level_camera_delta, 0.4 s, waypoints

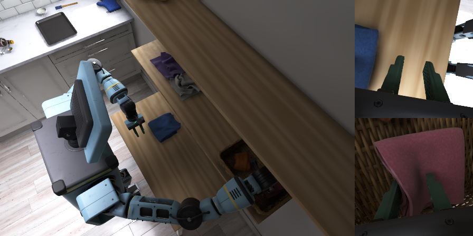R 376 1045 260, 32 94 14, 78 -34 52, 38. L -251 1303 643, 25 89 -39, -85 0 -53, 31. Base. Camera 2236, -1 87 50, 100 1 0

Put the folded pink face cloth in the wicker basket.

R498499499498500502500 L500500500 B500500500
